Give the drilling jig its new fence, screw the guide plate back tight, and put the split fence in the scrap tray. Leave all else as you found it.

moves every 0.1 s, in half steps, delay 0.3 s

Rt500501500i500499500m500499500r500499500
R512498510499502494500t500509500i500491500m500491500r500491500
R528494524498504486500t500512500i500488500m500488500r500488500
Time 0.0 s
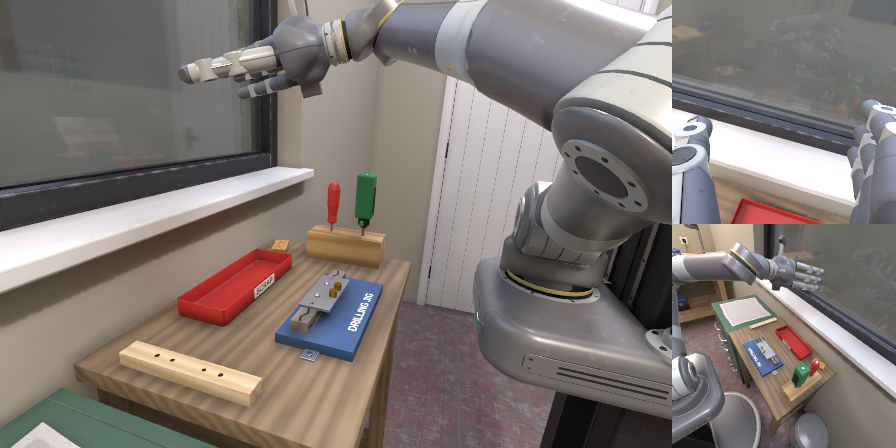C517 R452484402405526514512490599152t500408676i530590678m500590678r470590678e547496303

R552490542494508477500t500511499i500489499m500489499r500489499
R571488557492510467500t500508499i500490499m500490499r500490499
R585488569491512459500t500507500i500489500m500489500r500489500
R592490575490512455500t500507500i500488500m500488500r500488500
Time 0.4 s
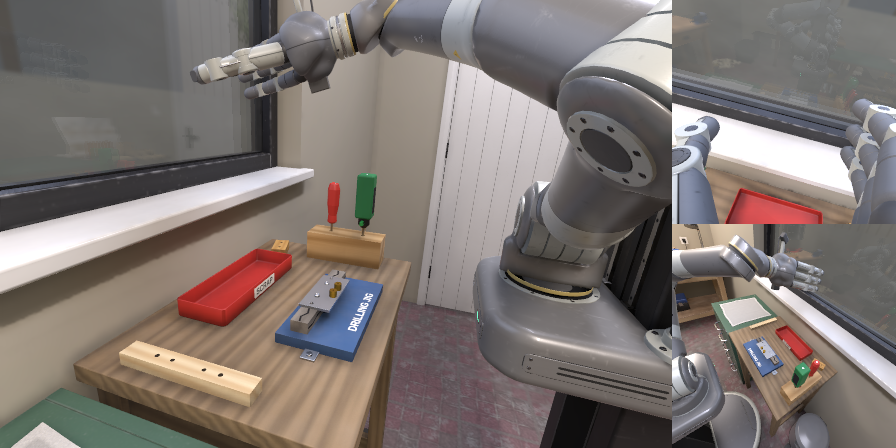C517 R456484405407533516514490599139t500417677i530580679m500580679r470580679e548493304

R592498575490514455500t500507500i500488500m500488500r500488500
R590508576493514457500t500507500i500488500m500488500r500488500
R588520572493512457500t500508499i500488500m500488500r500488500
R586532573491512459500t500509499i500495500m500495500r500495500
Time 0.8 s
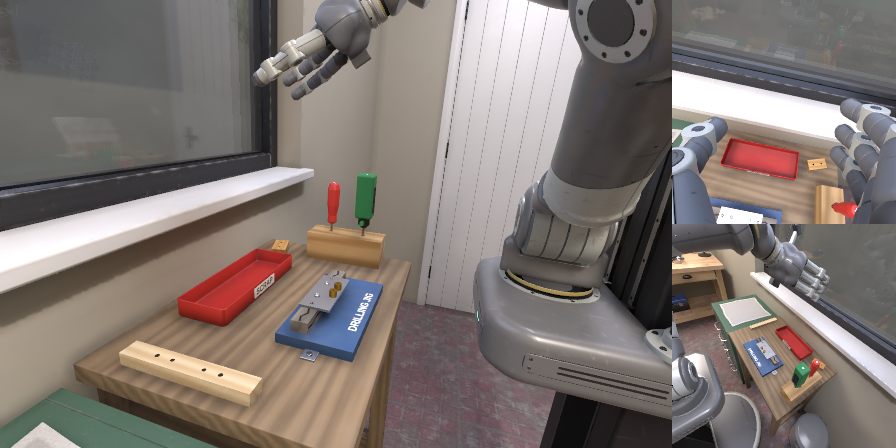C517 R475482421423560521520492598118t500426676i530566678m500566678r470566678e552474314

R581548569491512461500t500509499i500495500m500495500r500495500
R576560564494510463500t500510500i500496500m500496500r500496500
R571570559494510466500t500511500
R566582556495510470500t500503500
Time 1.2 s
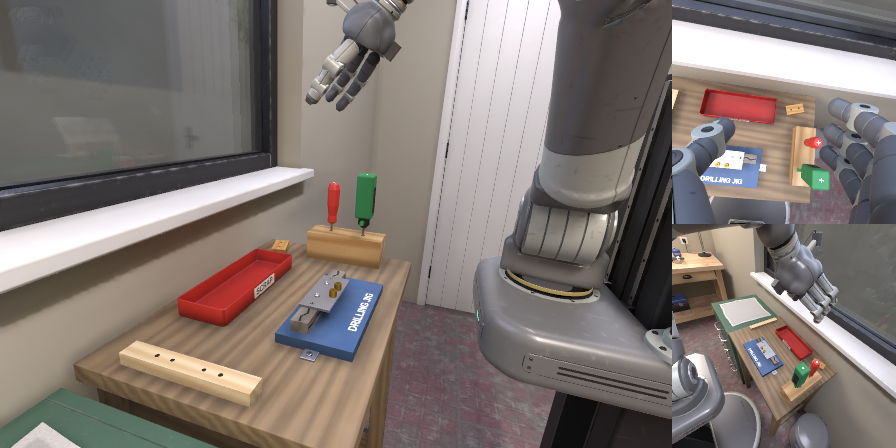C517 R495488437447582522526491596097t500435676i530555678m500555678r470555678e553462328

R559586549496508474500t500509500i500493500m500493500r500493500
R552584542496506478500t500501500i500499500m500499500r500499500
R540570534497504484500t500509500i500496500m500496500r500496500
R528552524498504488500t500501500i500503500m500503500r500503500
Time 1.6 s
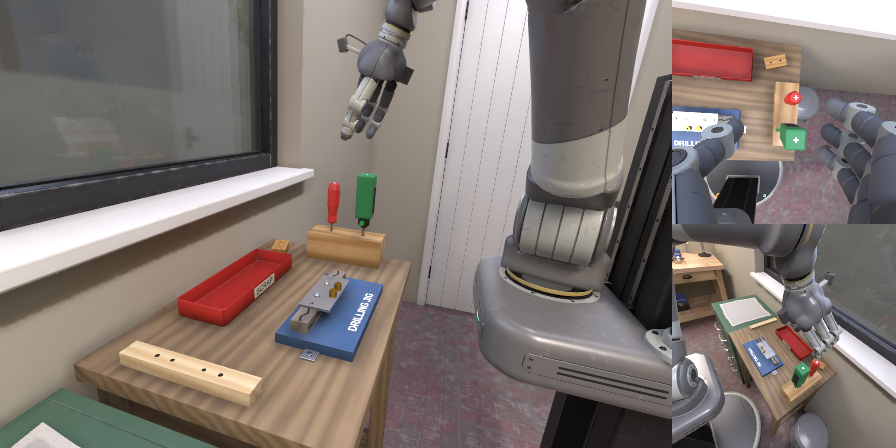C517 R511505450470593521531489594085t500443676i530552678m500552678r470552678e549457338

R517530513501502492500
Rt500498500
hold
hold
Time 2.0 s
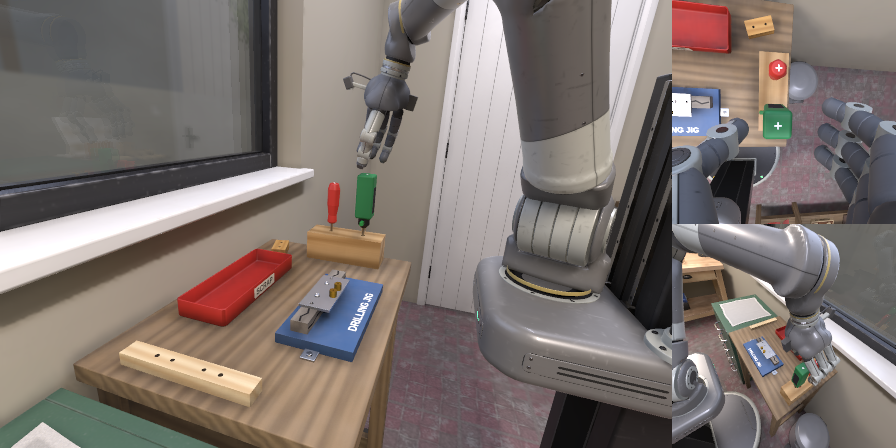C517 R520519457480596519532488594078t500448676i530549678m500549678r470549678e544456345

R500504498500502498500t500501500i500499500m500499500r500499500
R497522496495502493500t500509500i500491500m500491500r500491500
R495544495492500487500t500512500i500488500m500488500r500488500
R493570495489500482500t500512500i500488500m500488500r500488500
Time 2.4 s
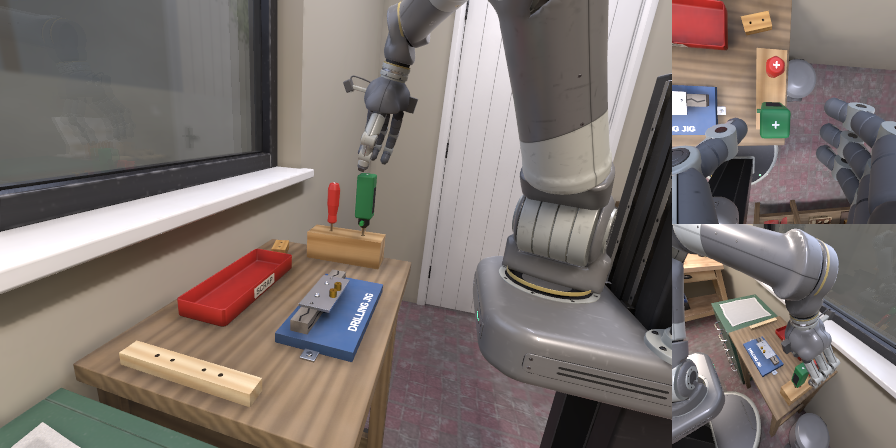C517 R520519457481596520532487594081t500447676i530551678m500551678r470551678e543457345

R495590493488502478500t500512500i500488500m500488500r500488500
R495596495489502482500t500512500i500488500m500488500r500488500
R498590498492502487500t500512500i500488500m500488500r500488500
R500570500497500492500t500512500i500488500m500492500r500488500
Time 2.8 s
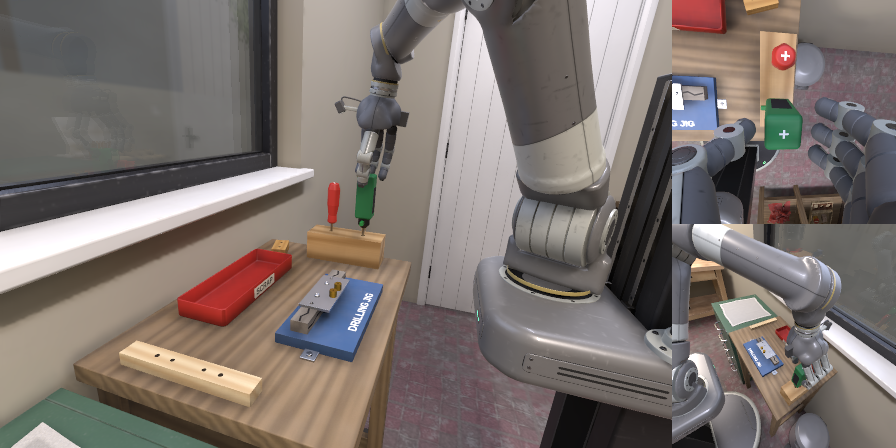C517 R519532455493599513532490594059t500458676i530540678m500540678r470540678e539458348

R500548498499500496500t500505500i500498500m500499500r500498500
R500524498t500504498i500500499m500497499r500500499
Rt500511495i500497498m500491497r500497498
Rt500519493i500492497m500485496r500492497
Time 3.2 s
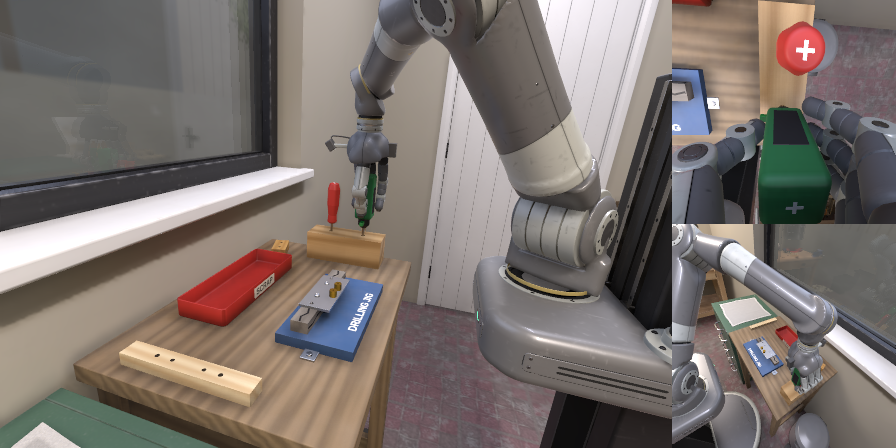C517 R519549455502600508531492595038t500470676i530526678m500531679r470526678e530463353

hold
Rt500519494i500492498m500481495r500491498
Rm500479494
Rt500519493m500478494
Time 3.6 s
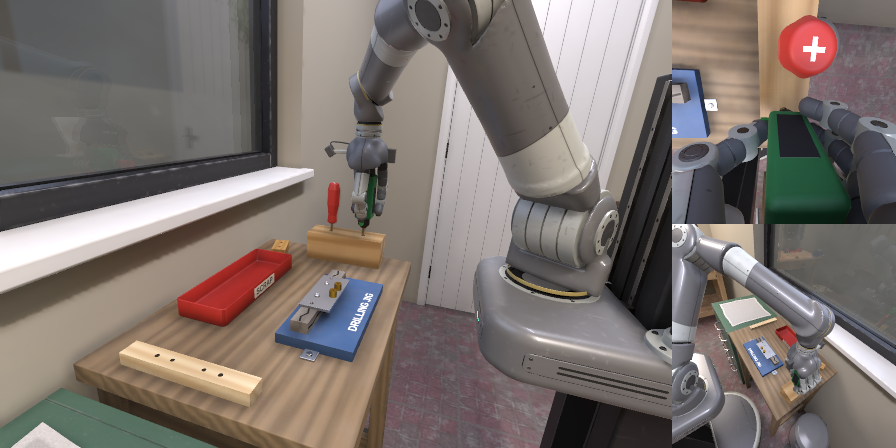C517 R519551455503600508532491594036t500473674i530522676m500533678r470523676e529464353

Ri500498500m500477494
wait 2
R500482500
R500462500
R500438500
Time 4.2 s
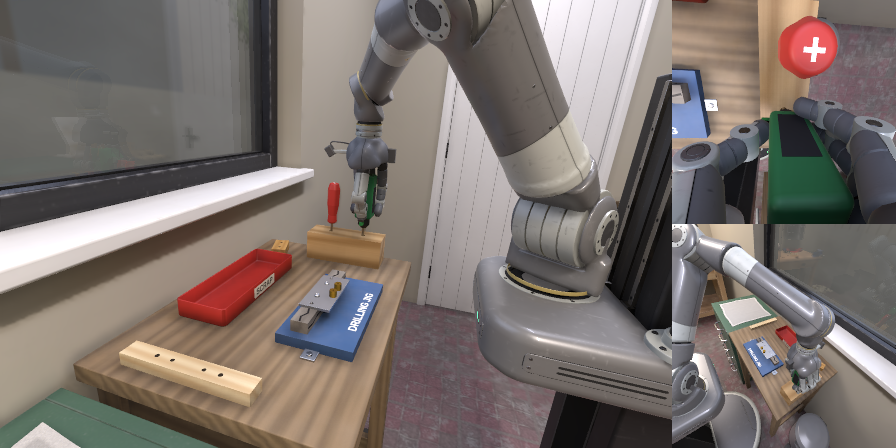C517 R519551455503600508532492594036t500474675i530518676m500533678r470518676e529464353

R500422500
R500422500m500476494r500498500
R500436498
R493456483
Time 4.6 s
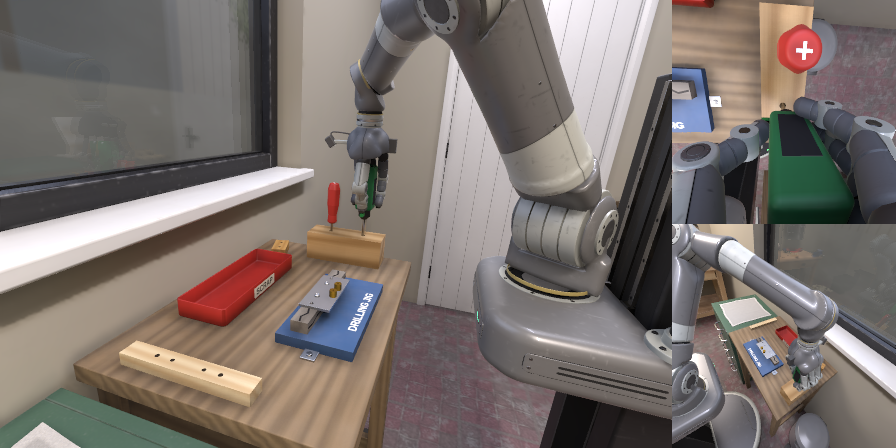C517 R519544455502600508532491594036t500474675i530518676m500533679r470518676e532462352

R487472460
R476488429
R467500404
R461504391500498498500
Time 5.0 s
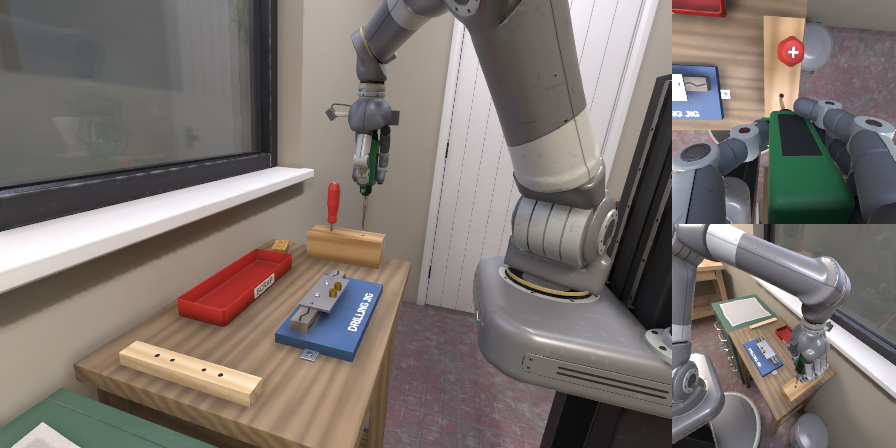C517 R518530454502600508532491594036t500474675i530518676m500533679r470518676e537458351

R458506385
R454508386
R452510385
R452510385
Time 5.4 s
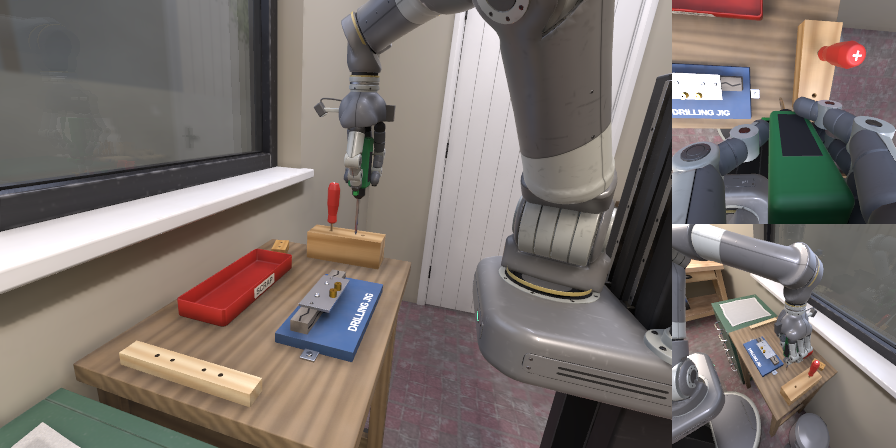C517 R512529434503600509531491595036t500474675i530518676m500533679r470518676e541464334

R452508388
R455510394
R459514406
R473524436
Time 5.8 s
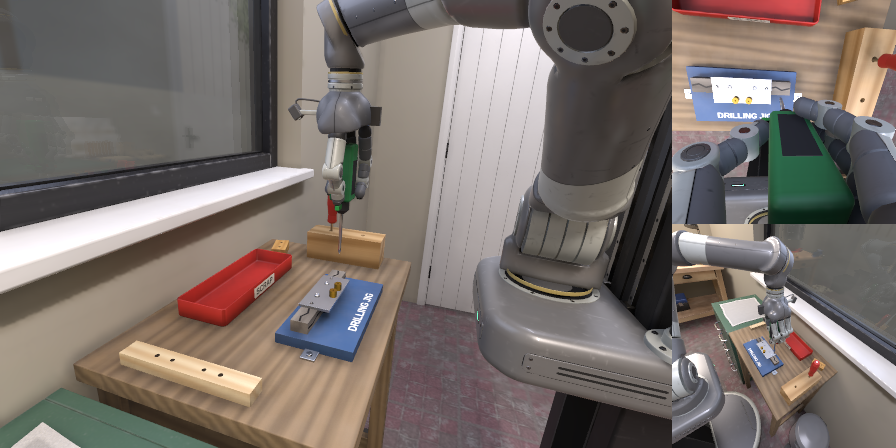C517 R502531408503600509531490595036t500474675i530518676m500533679r470518676e548474317

R484532468
R494522491m500476493
hold
hold
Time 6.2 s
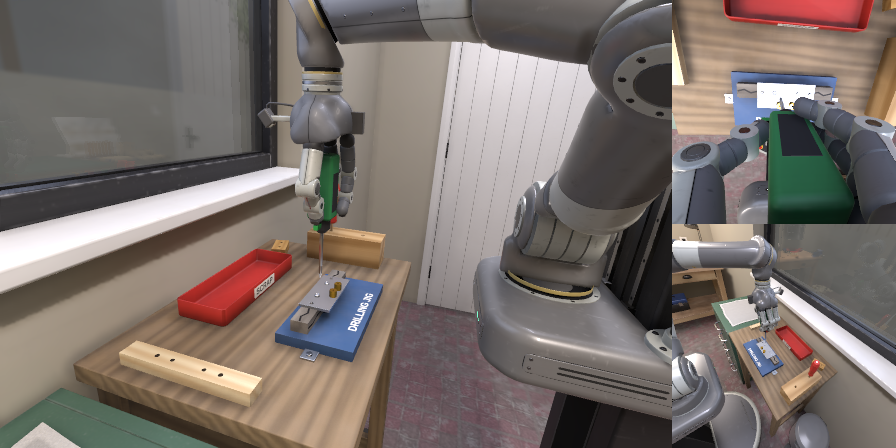C517 R493535388503600509531490595036t500474675i530518676m500533679r470518676e553483307

R500498500
hold
R500502500
R502510502502498502500
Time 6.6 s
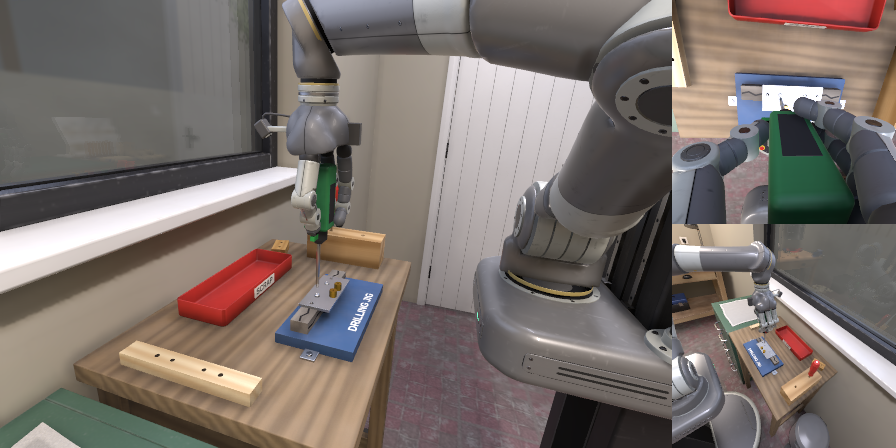C517 R493538387503600508531491595036t500474675i530518676m500533679r470518676e553484306

R502516502502496502500
R502514500
R500512500
R500516500
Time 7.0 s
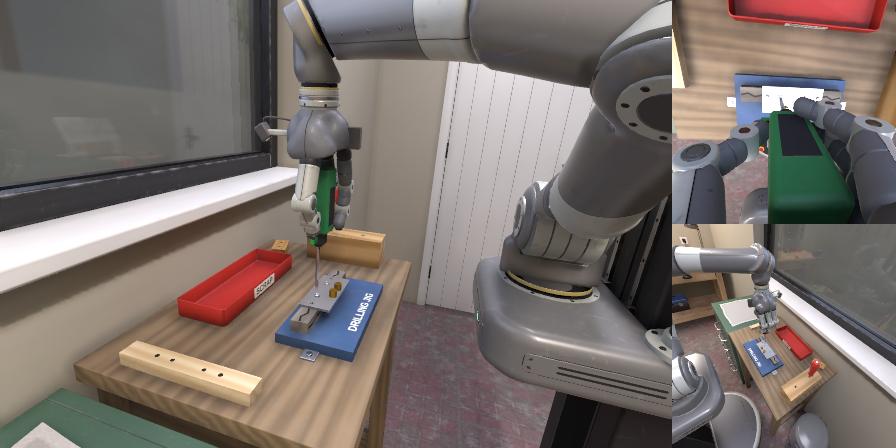C517 R493540387502600509530491595036t500474675i530518676m500533679r470518676e553486306

R500516500t500518494m500475492
R500516500
Rt500519493i500496499m500481496r500496499
R500516500
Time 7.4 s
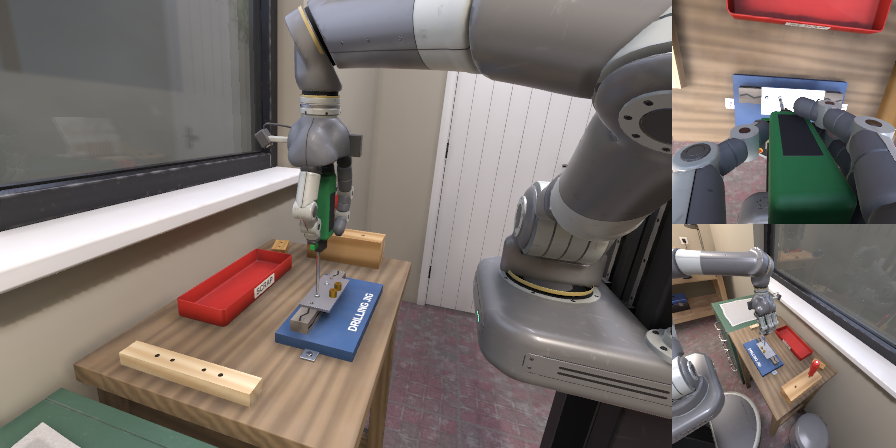C517 R493542387502600510529490595036t500474674i530518676m500533679r470518676e552487305

hold
hold
hold
R500514500
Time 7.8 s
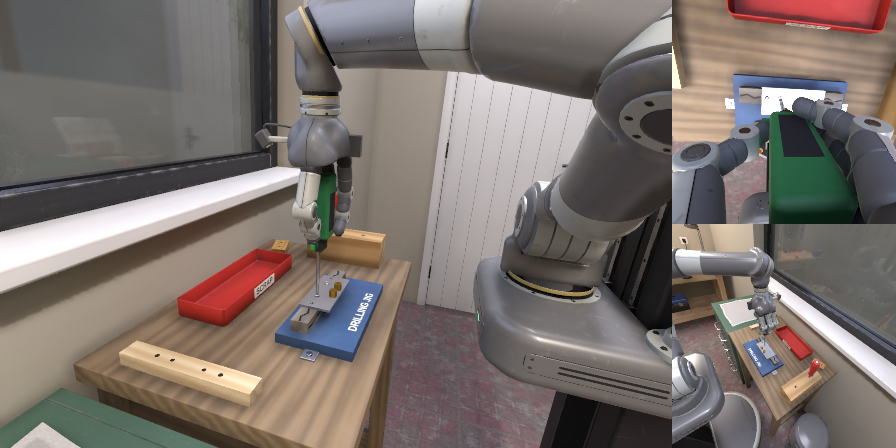C517 R493542387502600510529490595036t500475674i530517675m500534678r470517676e552487304

hold
hold
R500514500
hold
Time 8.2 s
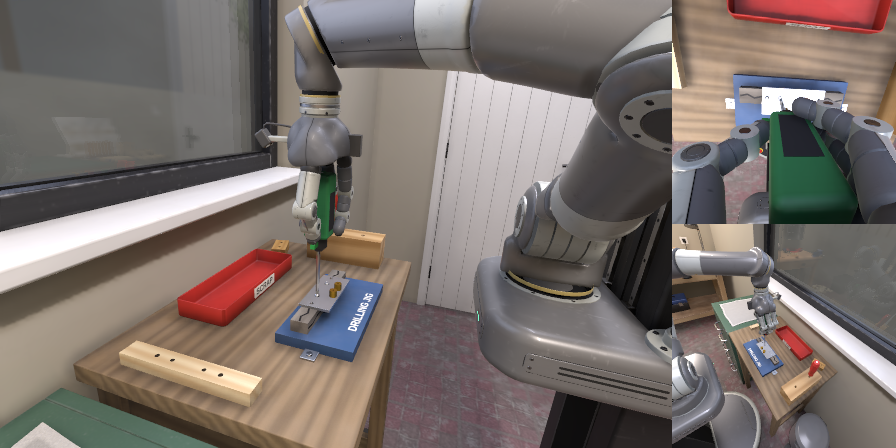C517 R493542387502600509529490595036t500475674i530516675m500534679r470517676e552487305

R500514500
hold
R500514502
hold
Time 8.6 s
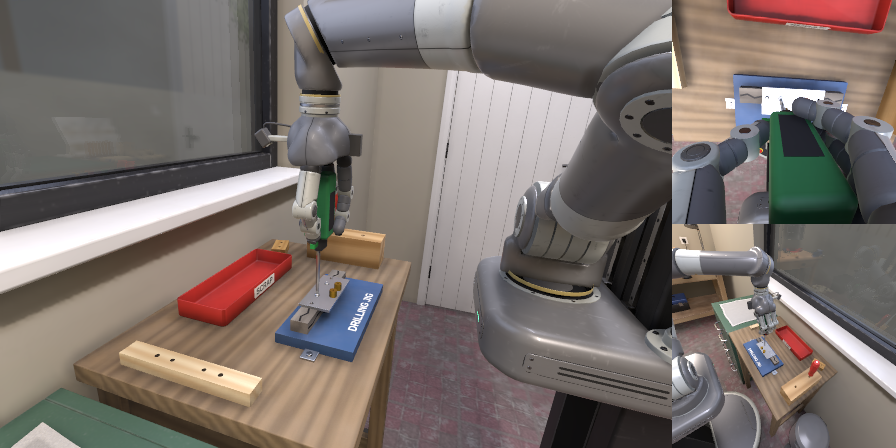C517 R493542387502600510529490595036t500475674i530516675m500534679r470517676e553487305

R500514500
hold
R500514500
hold
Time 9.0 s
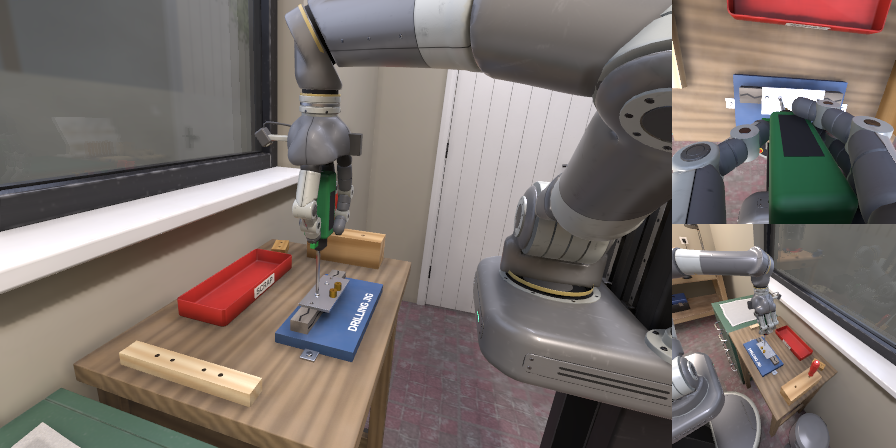C517 R493541387502600509529490595036t500475674i530516675m500534679r470517676e553487305

R500514500
hold
R500514500
hold
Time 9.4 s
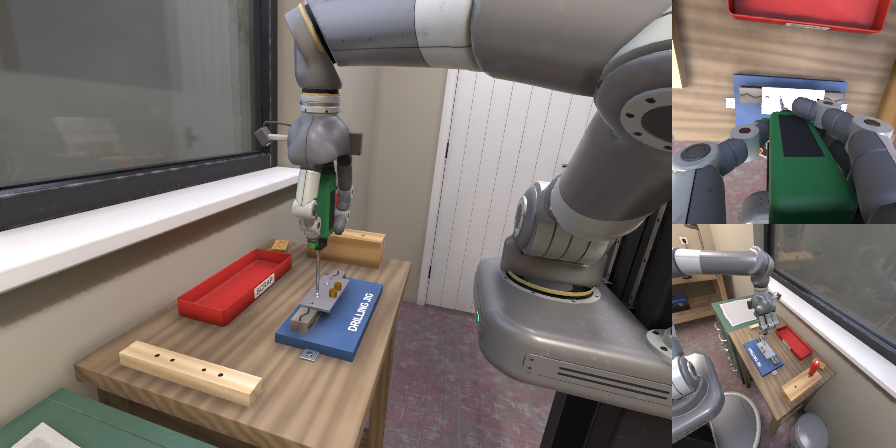C517 R493541387502600510529490595036t500475674i530516675m500534679r470517676e553487305

R500514500
hold
hold
hold
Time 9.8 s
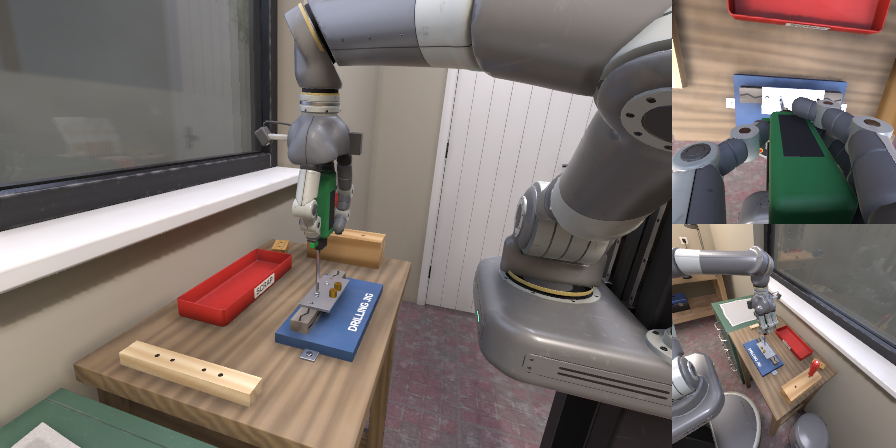C517 R493541387502600510529490595036t500475674i530516675m500534679r470517676e553487305

hold
hold
hold
hold
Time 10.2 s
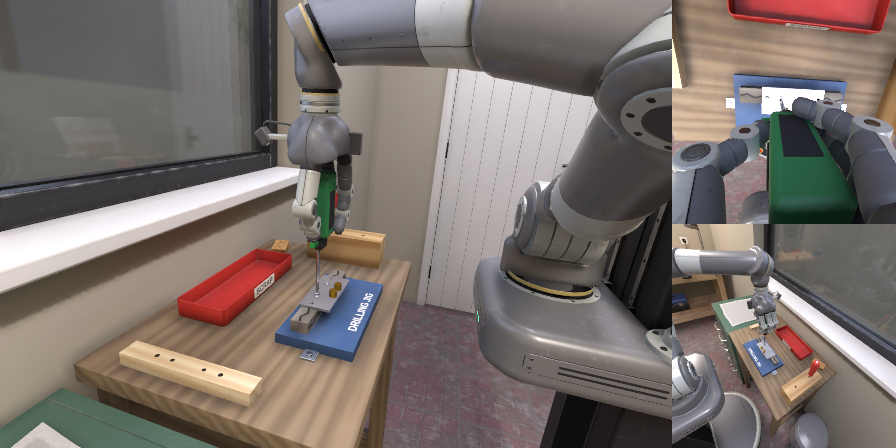C517 R493541387502600510529490595036t500475674i530516675m500534679r470517676e553487305

hold
hold
hold
hold
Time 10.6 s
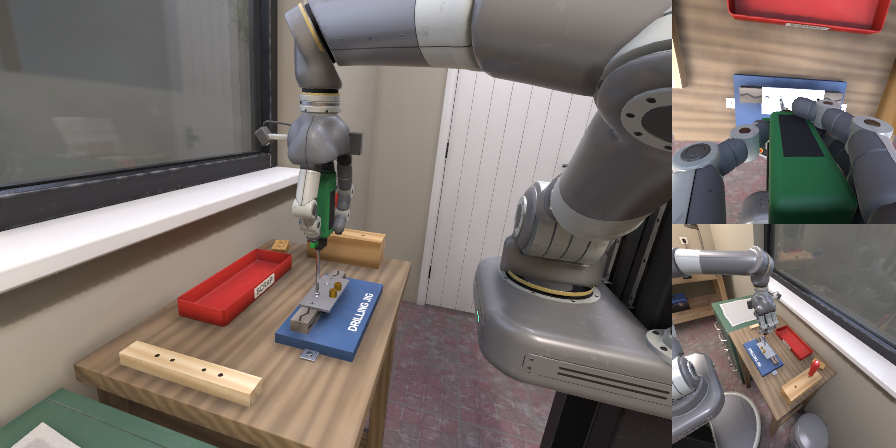C517 R493541387502600510529490595036t500475674i530516675m500534679r470517676e553487305

hold
hold
hold
hold
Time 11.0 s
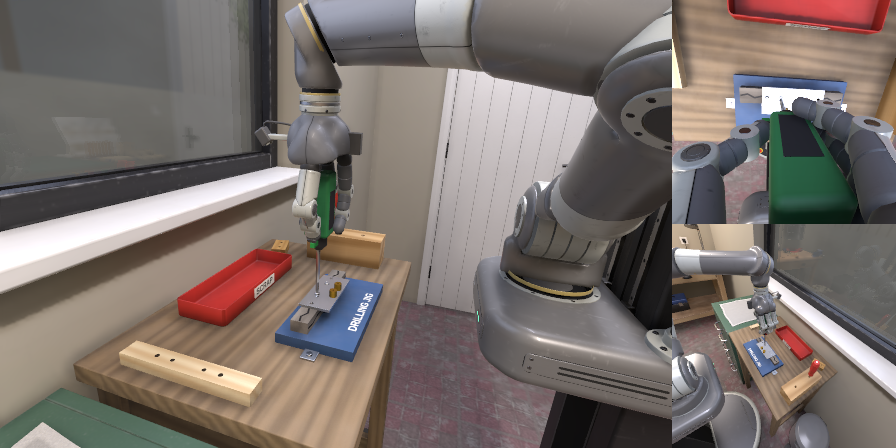C517 R493541387502600510529490595036t500475674i530516675m500534679r470517676e553487305

hold
hold
hold
hold
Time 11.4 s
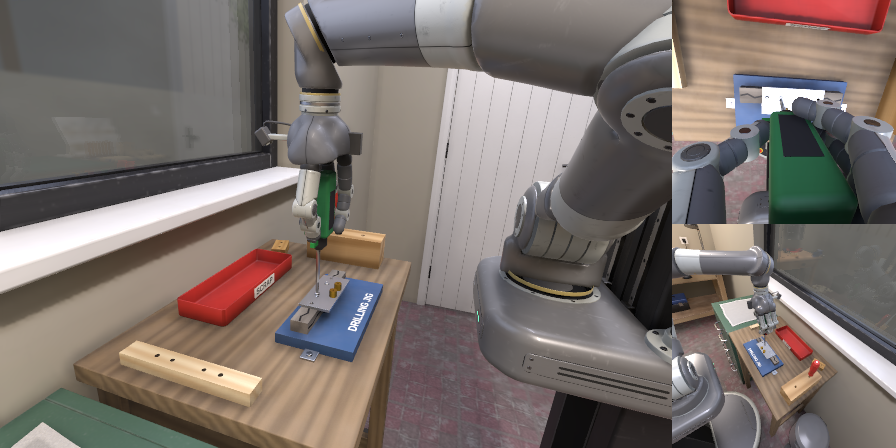C517 R493541387502600510529490595036t500475674i530516675m500534679r470517676e553487305

R500502500
R500492500
R500486502
R503482504t500520493i500497499m500479495r500496498
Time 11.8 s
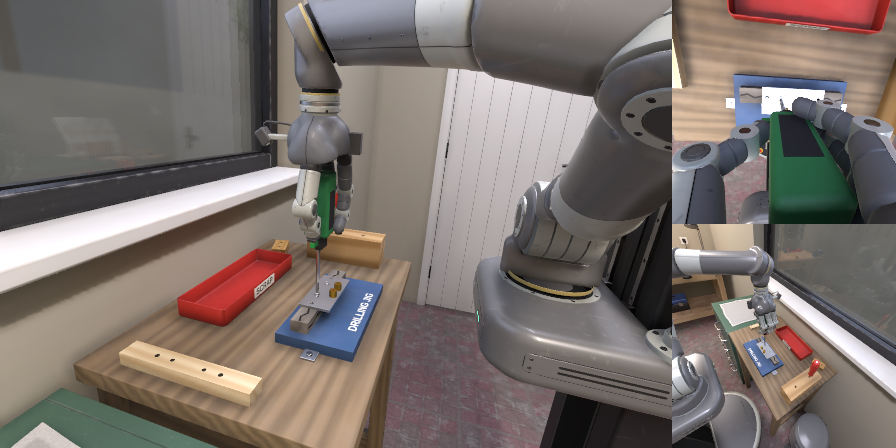C517 R493541387502600510529490595036t500475674i530516675m500534679r470517676e553487305

R504484513
R509488527
R515494542
R518498548
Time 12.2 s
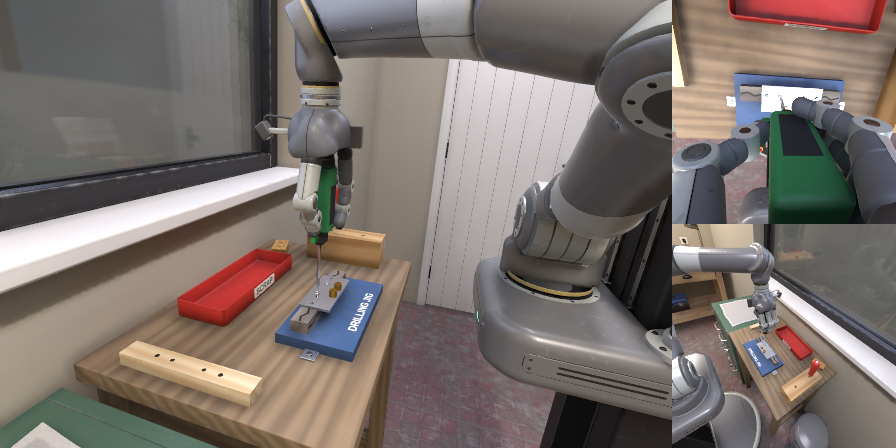C517 R493538388502600509529491595036t500475675i530516675m500534679r470517676e553485306

R515500540
R509502529
R505502515
hold
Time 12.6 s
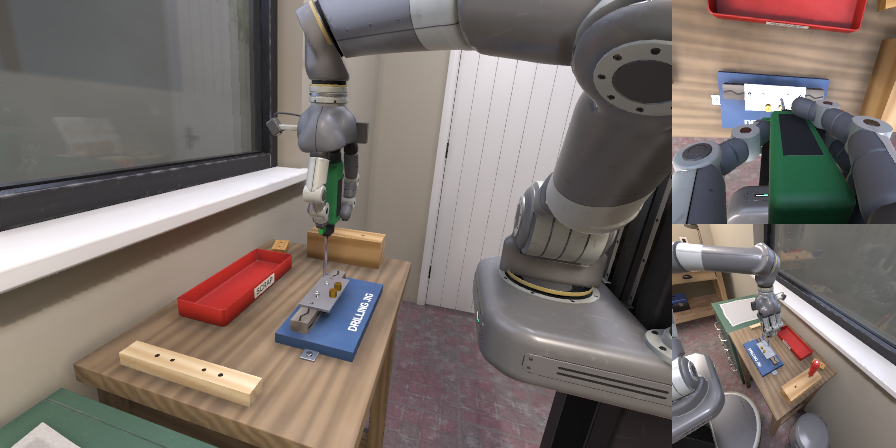C517 R496538397502600509529491595036t500475675i530516675m500534679r470516675e551481309

hold
hold
R502506500t500520492r500498500
R502514498500498502500
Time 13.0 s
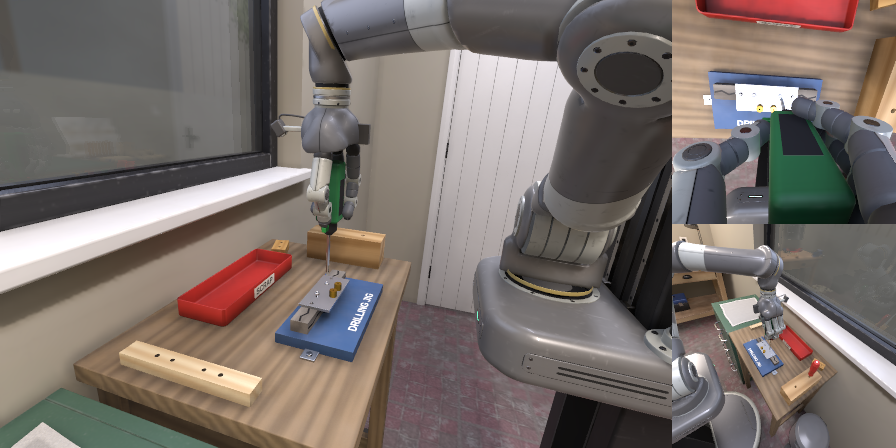C517 R497538399502600509529491595036t500475675i530516675m500534679r470516675e549480311

R500514498
R500512500
R500516502
R500518500
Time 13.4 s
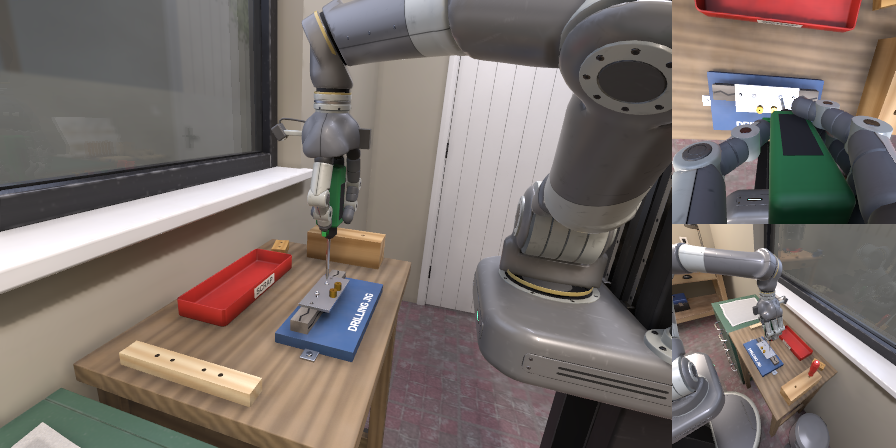C517 R497540399501600509528491595036t500475675i530516675m500534679r470516676e549481310

R500516500
Rr500497498
hold
hold
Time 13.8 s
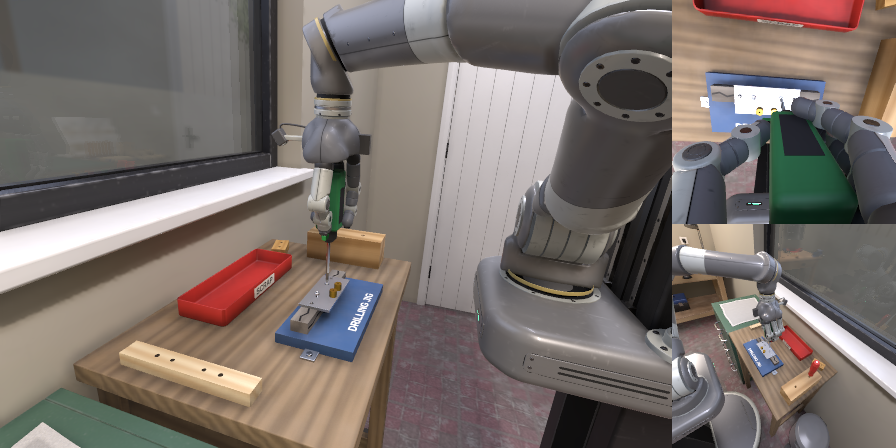C517 R497542399501600509529491595036t500475674i530516675m500534679r470516676e549482310

hold
hold
hold
R500512500
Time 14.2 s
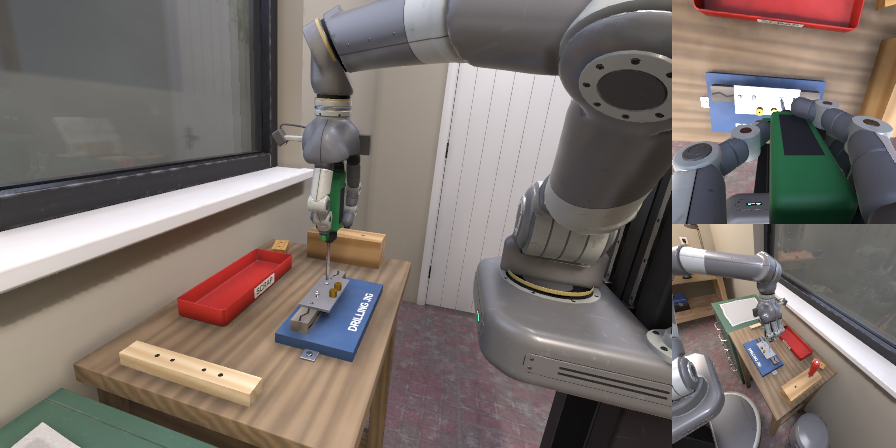C517 R497542399501600509528491595036t500475674i530516675m500534679r470516675e549482310

hold
R500512500
hold
hold
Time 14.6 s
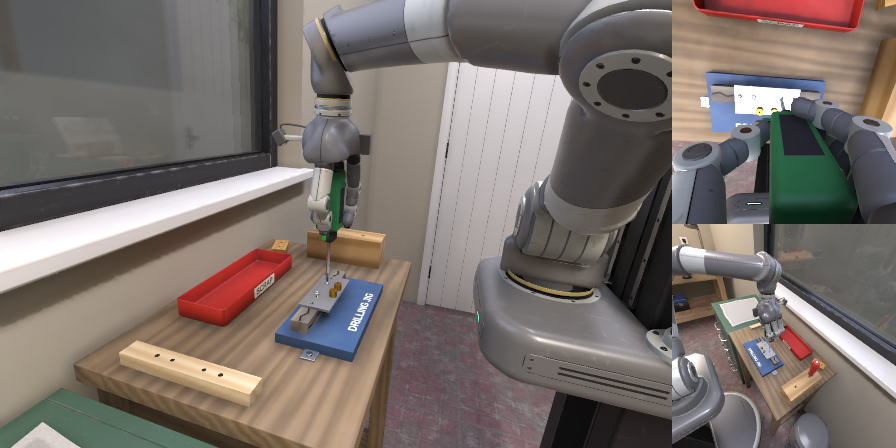C517 R497542399501600509528491595036t500475674i530516675m500534679r470516675e549482310

R500512500
hold
R500512500
hold
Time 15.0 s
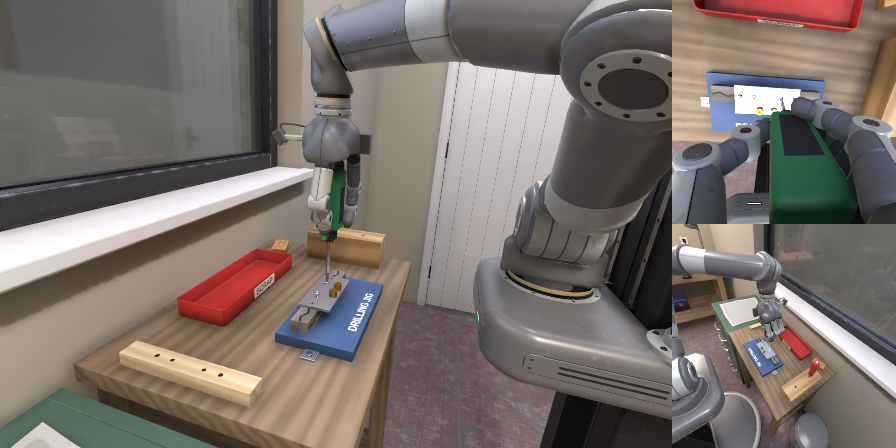C517 R497542399501600509529491595036t500475674i530516675m500534679r470516675e549482310

hold
R500512500
hold
hold
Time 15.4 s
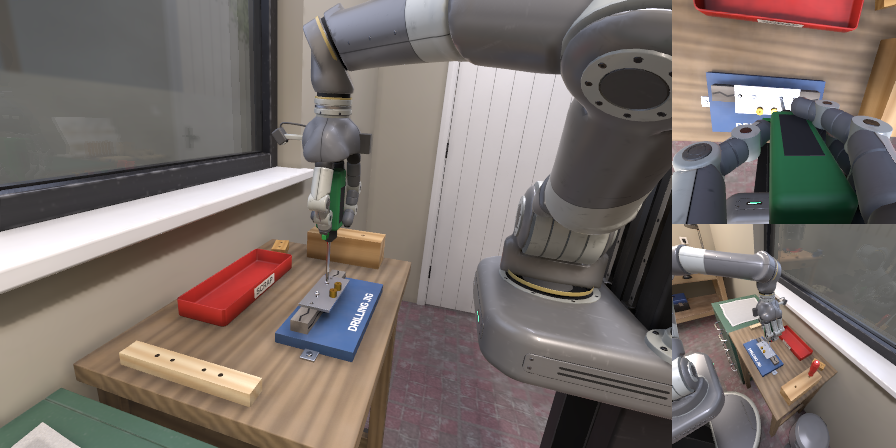C517 R497542399501600510529491595036t500475674i530516675m500534679r470516675e549482310

R500512500
hold
hold
R500512500
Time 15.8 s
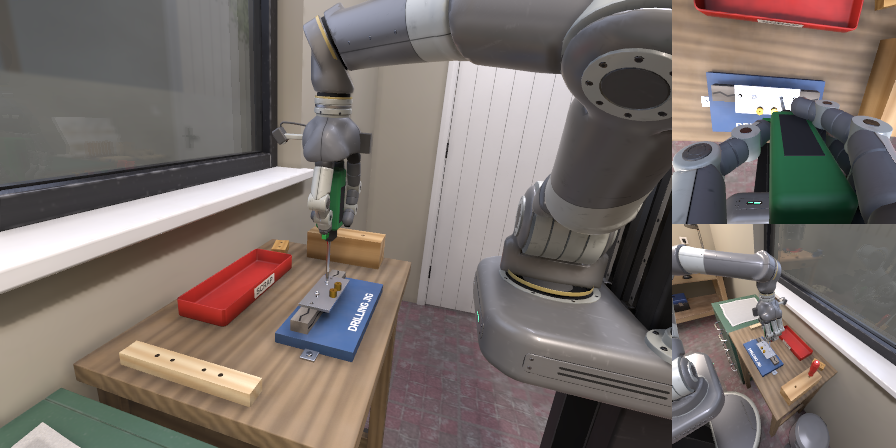C517 R497541399501600510529491595036t500475674i530516675m500534679r470516675e549482310

hold
hold
R500512500
hold
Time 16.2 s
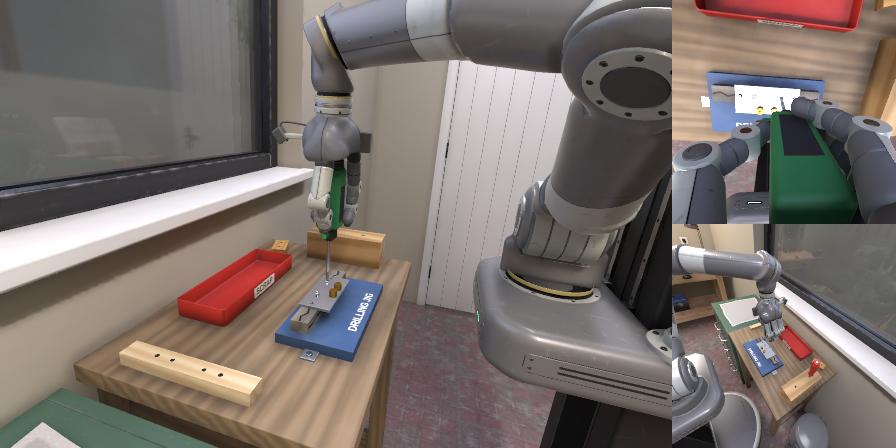C517 R497541399501600510529491595036t500475674i530516675m500534679r470516675e549482310

hold
hold
hold
hold
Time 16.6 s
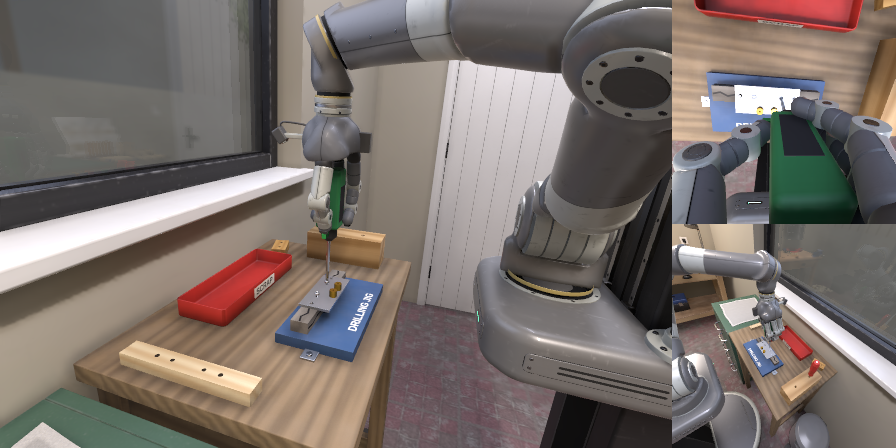C517 R497541399501600510529491595036t500476674i530515675m500534679r470516675e549482310

hold
hold
hold
hold
